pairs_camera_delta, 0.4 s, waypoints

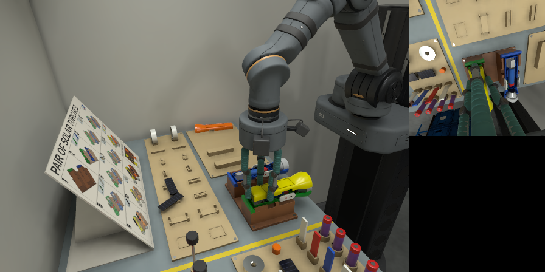R 135 132 654, 6 88 48, -74 -29 61, 45. Base. Camera 1324, -6 -88 -48

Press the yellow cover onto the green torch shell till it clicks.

position x=+1 y=+7 z=+4 rotation rx=+0.1 ry=+0.0 rz=+0.5 grip=-8
